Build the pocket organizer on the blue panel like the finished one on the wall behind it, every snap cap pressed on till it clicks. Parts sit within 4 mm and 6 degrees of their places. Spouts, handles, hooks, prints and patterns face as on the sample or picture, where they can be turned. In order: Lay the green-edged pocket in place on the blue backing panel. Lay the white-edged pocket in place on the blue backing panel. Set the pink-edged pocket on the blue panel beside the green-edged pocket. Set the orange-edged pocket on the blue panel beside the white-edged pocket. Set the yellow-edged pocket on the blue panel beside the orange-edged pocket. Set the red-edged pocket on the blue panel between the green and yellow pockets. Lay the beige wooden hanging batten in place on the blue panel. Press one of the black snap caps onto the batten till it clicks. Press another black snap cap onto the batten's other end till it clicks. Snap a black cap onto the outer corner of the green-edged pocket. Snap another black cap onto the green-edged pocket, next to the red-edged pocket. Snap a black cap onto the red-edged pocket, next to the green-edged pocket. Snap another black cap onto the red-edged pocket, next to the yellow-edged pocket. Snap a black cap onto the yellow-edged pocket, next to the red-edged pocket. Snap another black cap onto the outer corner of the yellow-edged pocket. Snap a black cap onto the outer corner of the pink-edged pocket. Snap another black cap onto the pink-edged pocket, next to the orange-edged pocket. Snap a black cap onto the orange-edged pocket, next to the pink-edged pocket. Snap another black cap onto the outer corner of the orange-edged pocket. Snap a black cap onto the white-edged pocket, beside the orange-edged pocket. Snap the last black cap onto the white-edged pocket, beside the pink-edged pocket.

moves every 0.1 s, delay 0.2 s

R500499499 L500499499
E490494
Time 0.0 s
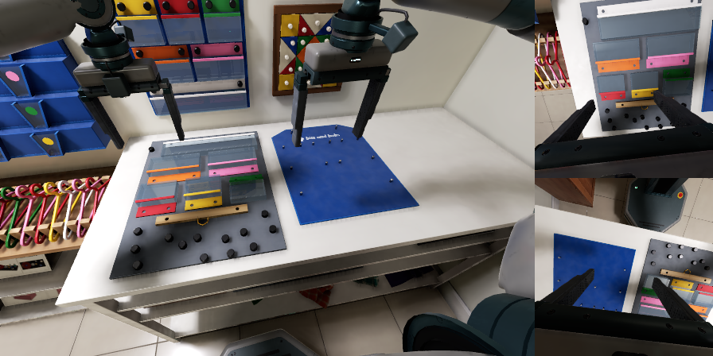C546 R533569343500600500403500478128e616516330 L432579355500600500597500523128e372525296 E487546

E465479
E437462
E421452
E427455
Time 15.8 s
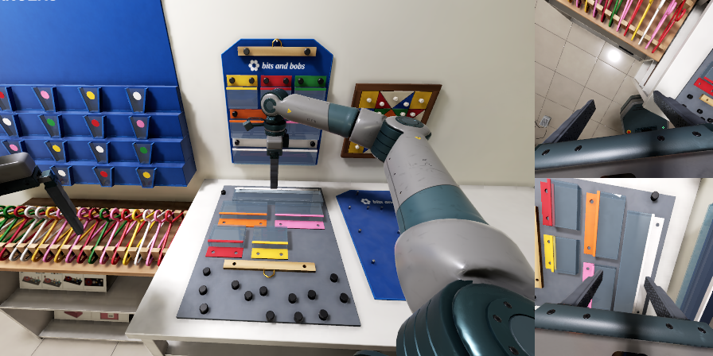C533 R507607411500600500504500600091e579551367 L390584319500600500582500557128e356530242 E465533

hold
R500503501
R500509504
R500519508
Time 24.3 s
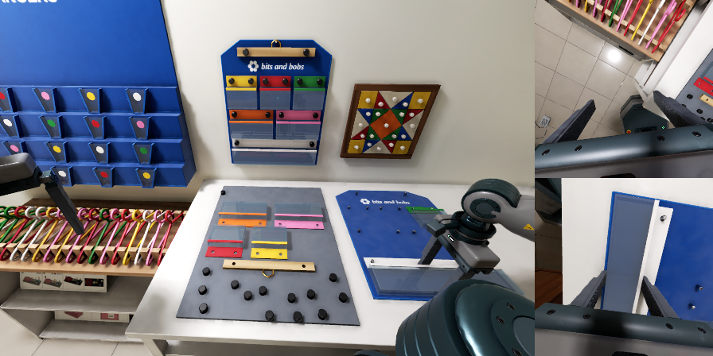C533 R608633329500600500504500600087e654567258 L389584319500600500582500557128e355530243 E465533

R500498498
R500493498
R499485499
R494475504
R486467511500500500504e502492525
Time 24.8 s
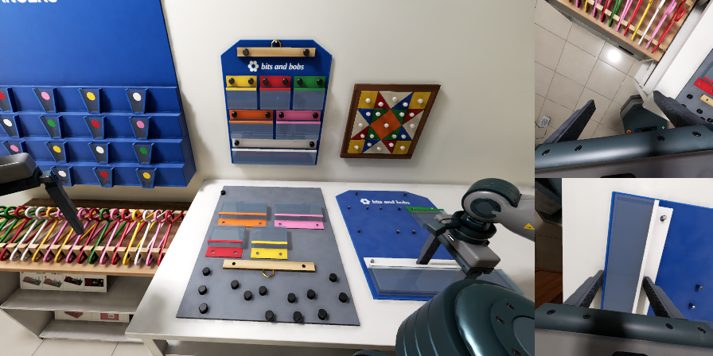C533 R608632329500600500504500600087e654566257 L389584319500600500582500557128e355530243 E465533

R471469522e501492548
R457476533e497492570
R447485542e491491586
R442492546e486491589
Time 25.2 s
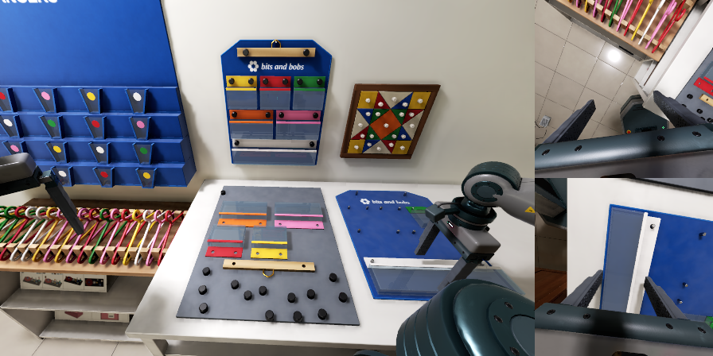C533 R603622334500600500504500600091e654563271 L389584319500600500582500557128e355530243 E465533

R441496547e480491588
R440498546e473492586
R440498546e467491584
R439499547e462491580
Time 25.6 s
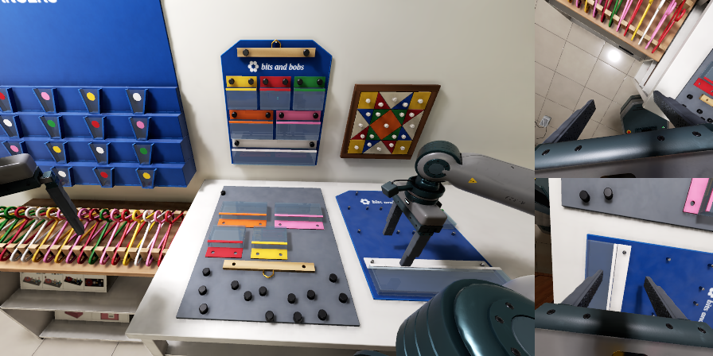C533 R584620349500600499504501600091e648561300 L390585319500600500582500557128e355531242 E465533

R439499547
R440499547
R440499547
R440499547
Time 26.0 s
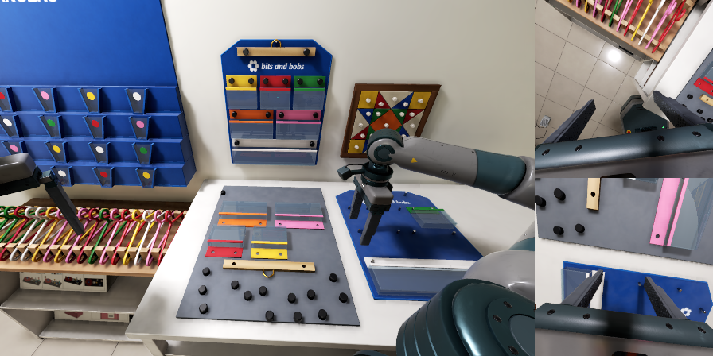C533 R565620366500600499504501600091e635557326 L390584319500600500582500557128e355530242 E465533

R441499545
R445500543e447496548
R452501537e452494539
R461503530e461496530
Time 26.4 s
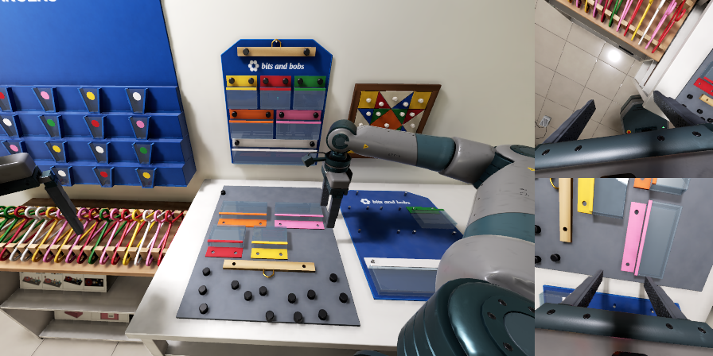C533 R545620381500600499504501600091e618556345 L390584319500600500582500557128e356530242 E465533

R473505521
R484506512
R492505506
hold
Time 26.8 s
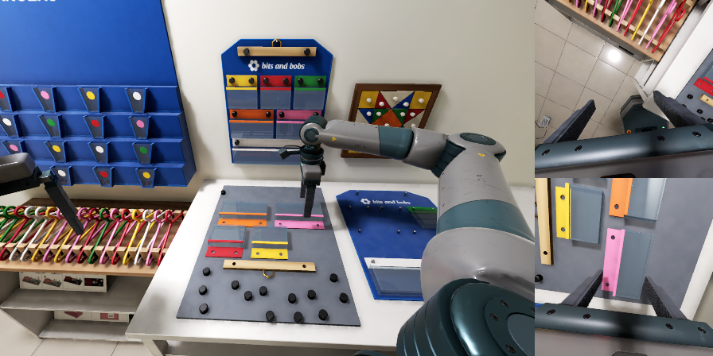C533 R533621392500600499504501600091e608555353 L390584319500600500582500557128e356530242 E465533

hold
hold
hold
R498503501501501500500
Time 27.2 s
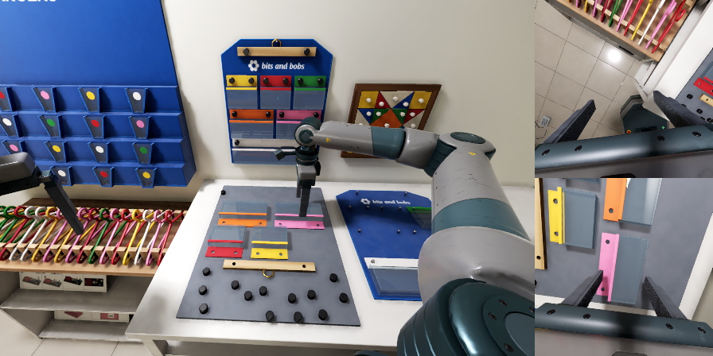C533 R531623393500600500504500600091e607555354 L390584319500600500582500557128e356530242 E465533

R496509503
R495516503
R496521502
R498520501
R499515500
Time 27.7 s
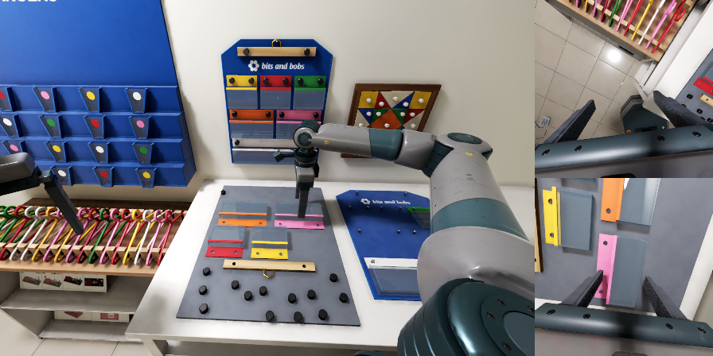C533 R530626394500600500505500600091e606557354 L390584319500600500582500557128e356530242 E465533

R500508499
hold
hold
R500499499501500500479
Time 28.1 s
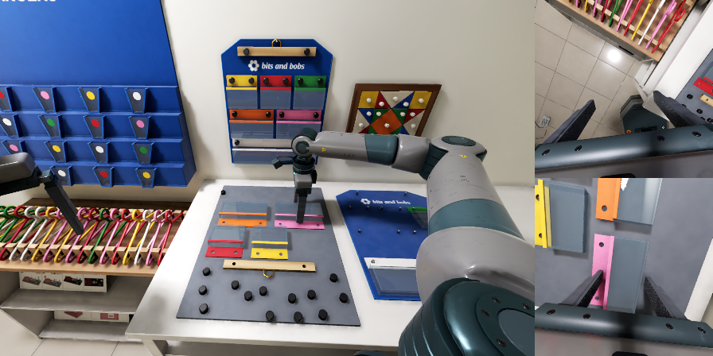C533 R530632394500600500505500600091e605558355 L390584319500600500582500557128e356530242 E465533

hold
hold
R500499499500500500500
hold
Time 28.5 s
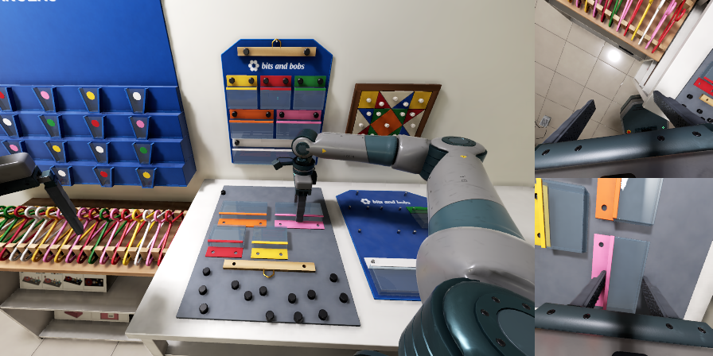C533 R530632394500600501505499600072e605558355 L390584319500600500582500557128e356530242 E465533

R500499498500500500497
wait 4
R500492499
R501483498500501500500
R508472496500504500500
R519467492500510500500
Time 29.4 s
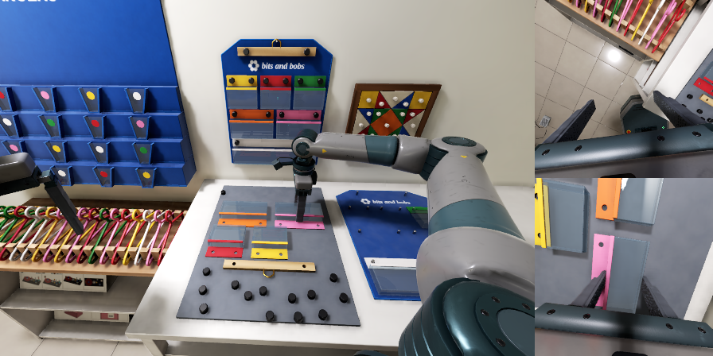C533 R530631394500600501505499600072e606558354 L390584319500600500582500557128e356530242 E465533

R534470487500524500500
R546478483500537500500
R554487480500547500500
R557493479500551500500
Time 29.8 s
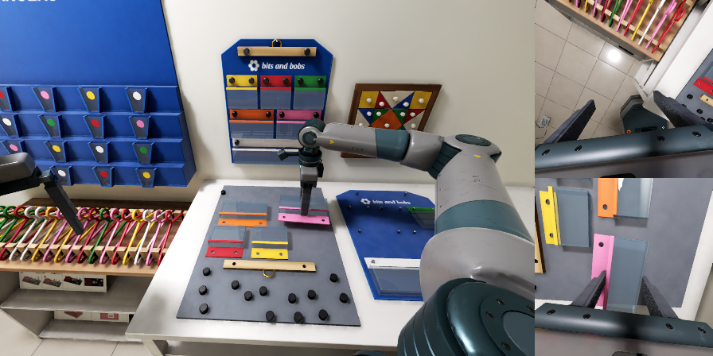C533 R537621392500600501522499598072e614556349 L390584319500600500582500557128e356530242 E465533

R558496479500552500500
R557498479500552500500
R558498479499552500500
R558499478499552500500
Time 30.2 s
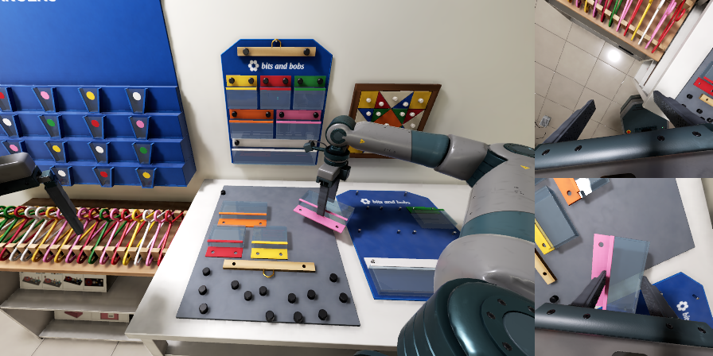C533 R556619385500600501572499570072e628557335 L390584319500600500582500557128e355530242 E465533

R558499479499552500500e532505454 Le501500502
R558499478500552500500e530507453
R557499479500552500500e527508453
R557499479500552500500e524505454
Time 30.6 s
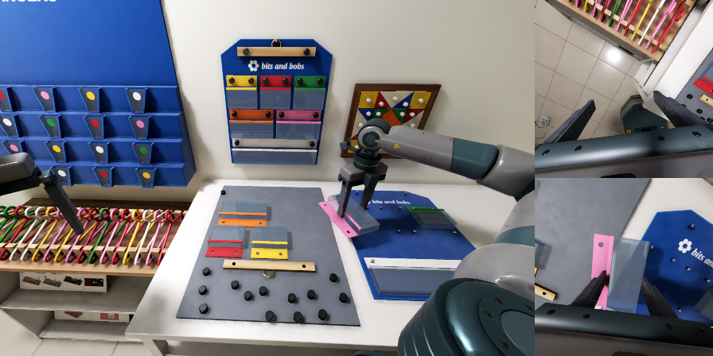C533 R575619378500600500599500517072e640558319 L390584319500600500582500557128e355530242 E465533

R557499479500552500500e521506454
R558499478499553500500
R558499478499553500500
R558499479499552499500e515504455
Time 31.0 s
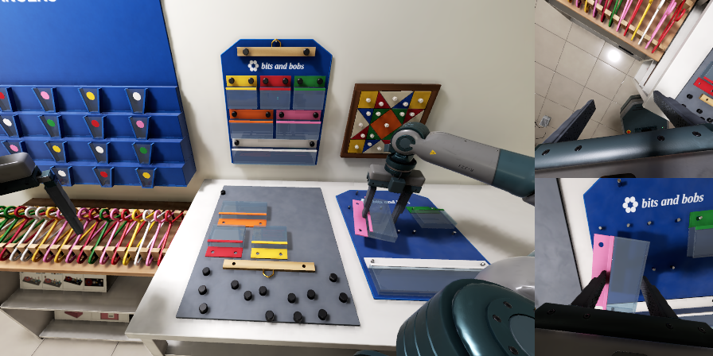C533 R594619372499600501591501458072e648560302 L390584319500600500582500557128e355530242 E465533

R558499479500552499500e512503458
R558499479500552499500e510504459
R558501478500551499500e508505461
R557503479500548500500
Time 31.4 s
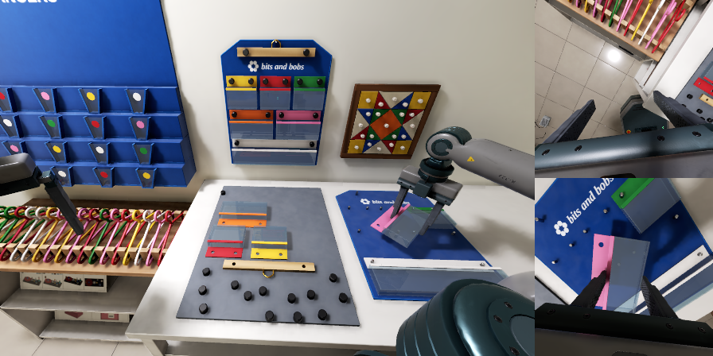C533 R614620365499600500550500413072e652561287 L389584319500600500582500557128e355530242 E465533

R551509481500536500500
R543514484500523499500
R528516489500511499500
R515514493
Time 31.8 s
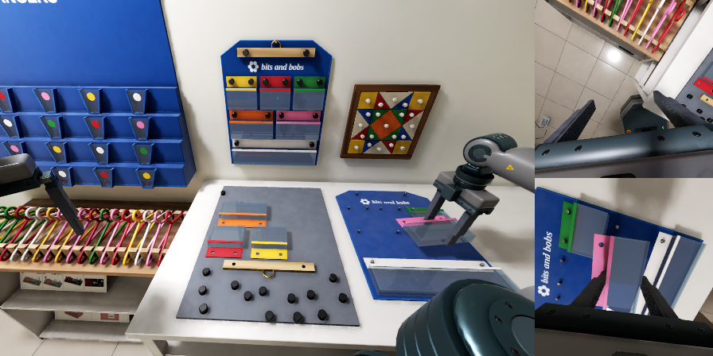C533 R632622359499600500501500400072e654563276 L389585319500600500582500557128e355530242 E465533

R506509497
hold
hold
hold
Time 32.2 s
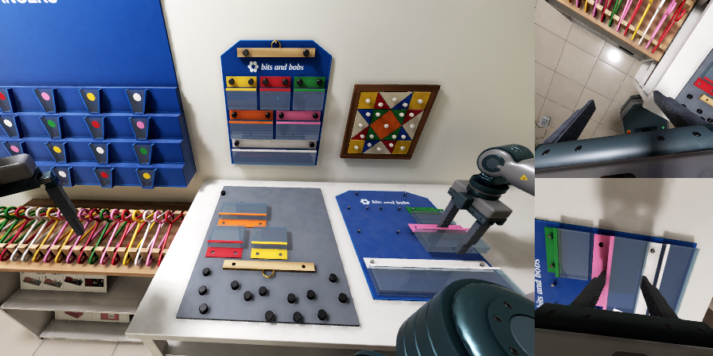C533 R637627357500600500495500400072e654563273 L389585319500600500582500557128e355531242 E465533

hold
R500502500e500503502
R500505500e499505505
R500509500500499500500
R499511500
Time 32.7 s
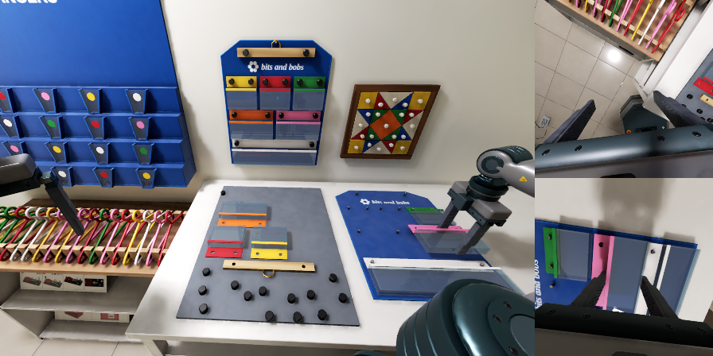C533 R638627357500600500495500400072e654563273 L389584319500600500582500557128e355530242 E465533

R499512499
R499510499500500500500
R500506499
hold
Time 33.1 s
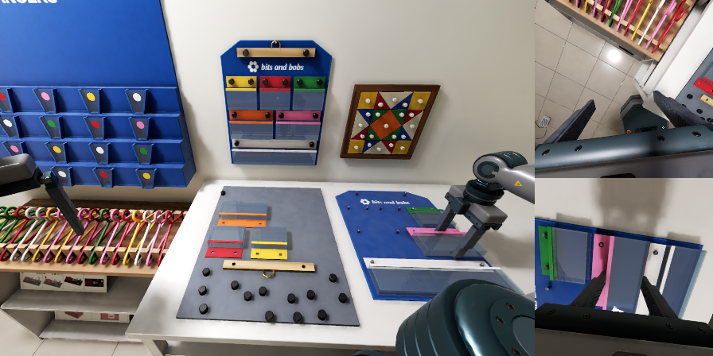C533 R637632357500600500496500400072e654565274 L389585319500600500582500557128e355530242 E465533

hold
hold
R500499499500500500514
hold
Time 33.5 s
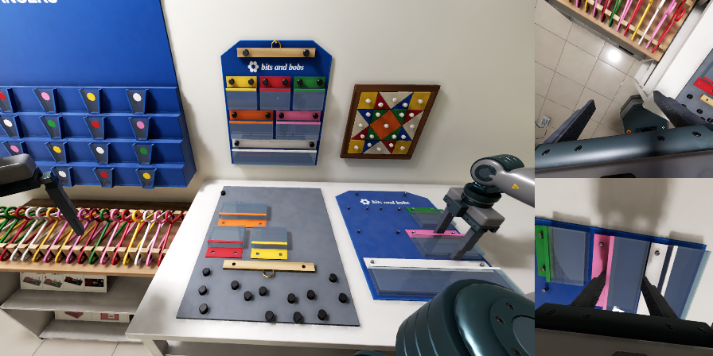C533 R638633357500600499496499400072e654565274 L389585319500600500582500557128e355530242 E465533

hold
hold
R499495499
R499488499
R495478500500499500500
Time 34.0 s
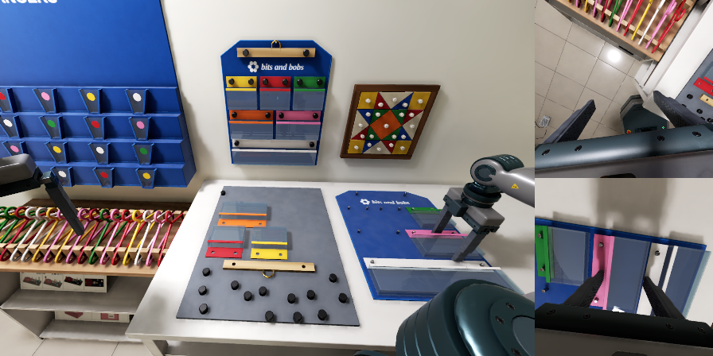C533 R638633357500600499496499400086e654565274 L389585319500600500582500557128e355530242 E465533

R486469502500497500500e499497510
R470467506500488500505
R451472511500476500500
R436481514500464500500e494496539
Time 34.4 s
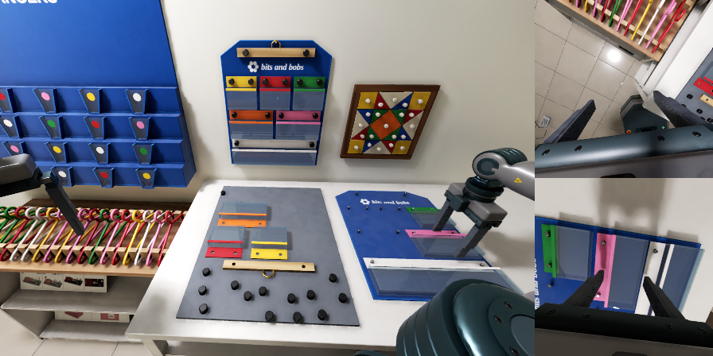C533 R635626358500600499498499400088e654563276 L389585319500600500582500557128e355530242 E465533

R427490516500456500500e490496549
R424496517500452500500e488496552
R422498517500451500500e484494557
R422499517500450500500e480494560
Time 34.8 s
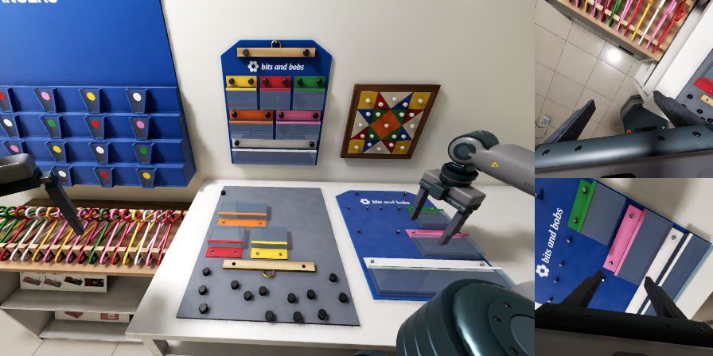C533 R614620363501600499538499407091e651561290 L389584319500600500582500557128e355530242 E465533

R422499517500450501500e475494563
R422499517500450501500e470493565
R422499517500451501500e466493565
R422499517500451501500
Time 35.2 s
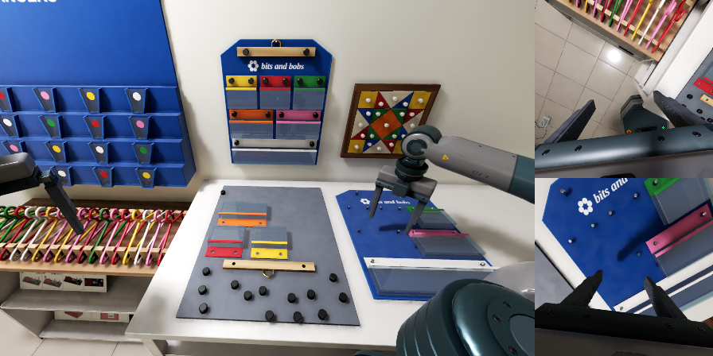C533 R589620370501600500582499443091e644559310 L390584319500600500582500557128e355530242 E465533

R422499517500451501500
R422498518500451501500
R421498518500450501500
R421499517500450500500
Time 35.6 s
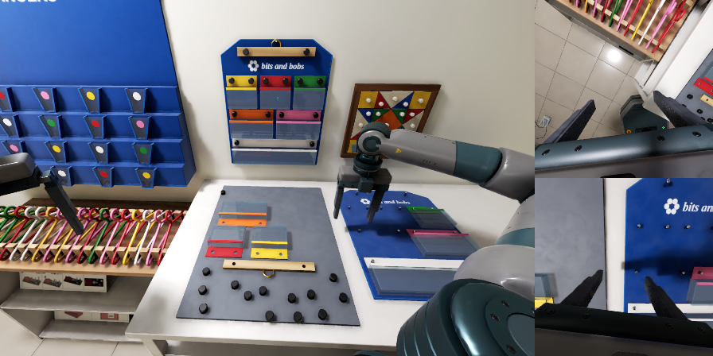C533 R563620376501600500600499497091e631557332 L390584319500600500582500557128e355530242 E465533

R422499517500450500500e438494554
R422499517500451501500e435494550
R422498518500451501500e433492545
R422499517500451501500
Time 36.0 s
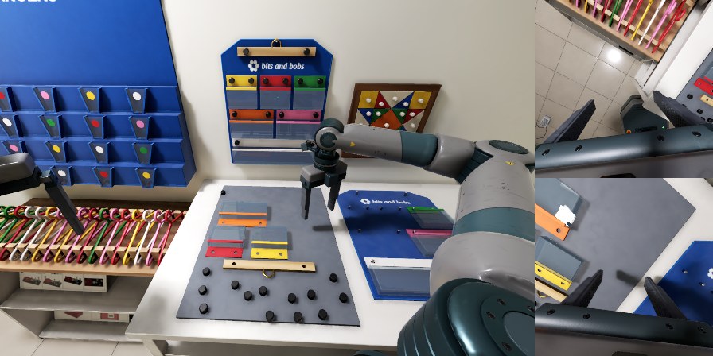C533 R537620382502600500585499552091e611555351 L390584319500600500582500557128e356530242 E465533

R422498517501450501500
R423499517501452501500
R425499517501456501500
R431501515500465501500
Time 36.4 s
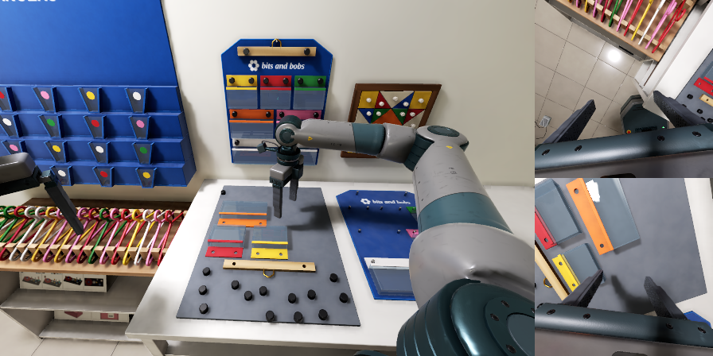C533 R511620389501600500543500590091e588553363 L390584319500600500582500557128e356530242 E465533

R441503513500478501500
R455505509501489501500
R471506506
R484506503
